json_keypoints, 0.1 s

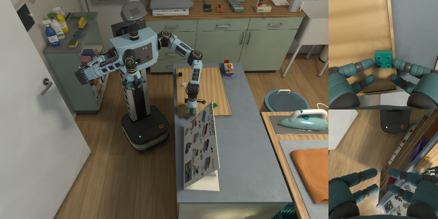R 415 -180 1145, 0 0 -100, 0 100 0, 19, tips 19 -18 109, 19 17 109, -19 17 109, -19 -17 109. L 565 146 876, 0 0 -100, 76 -65 0, 31, tips 18 24 109, 19 -24 109, -19 -23 109, -19 23 109. Base. Camera 1356 -494 2037, -59 32 -75, 50 86 -3
{"right": {"points": [414.9, -179.8, 1265.3, 414.6, -198.9, 1145.2, 414.6, -160.2, 1145.3], "thumb": [18.6, -18.0, 108.7], "index": [18.6, 17.0, 108.9], "middle": [-18.6, 17.3, 109.2], "ring": [-18.6, -17.5, 109.2]}, "left": {"points": [565.2, 146.8, 996.0, 584.5, 129.7, 876.0, 545.4, 162.9, 875.9], "thumb": [18.5, 23.5, 109.0], "index": [18.6, -23.9, 109.1], "middle": [-18.6, -23.2, 109.1], "ring": [-18.6, 23.0, 109.5]}, "base": [0.0, 0.0, 0.000]}

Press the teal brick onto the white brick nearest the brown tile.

{"right": {"points": [415.0, -179.7, 1265.2, 414.7, -199.2, 1145.2, 414.7, -160.1, 1145.2], "thumb": [18.6, -18.1, 108.8], "index": [18.6, 17.2, 109.0], "middle": [-18.6, 17.4, 109.1], "ring": [-18.6, -17.5, 109.1]}, "left": {"points": [564.4, 147.8, 996.2, 583.7, 130.6, 876.2, 544.6, 163.8, 876.1], "thumb": [18.5, 24.1, 108.9], "index": [18.6, -24.1, 109.2], "middle": [-18.6, -22.9, 109.0], "ring": [-18.6, 23.1, 109.4]}, "base": [-0.2, 0.1, 0.000]}
